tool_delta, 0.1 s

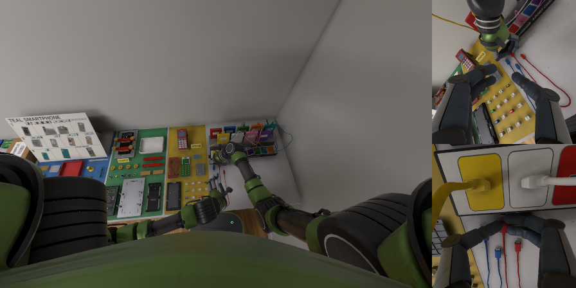R 23 947 363, -1 100 7, 99 0 11, 4, tips 0 -11 128, 12 9 130, -12 12 131. L 7 792 202, -1 61 79, 66 60 -45, 25, tips 0 22 145, 12 -20 147, -12 -21 146. Base. Head 3 62. Camera 953, 0 88 47, 100 0 0

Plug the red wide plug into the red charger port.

R499500486500500500496t500502499i500499500m500498499 L498502499502504501501t500500500i500500500m500500501 B500500500 E500500
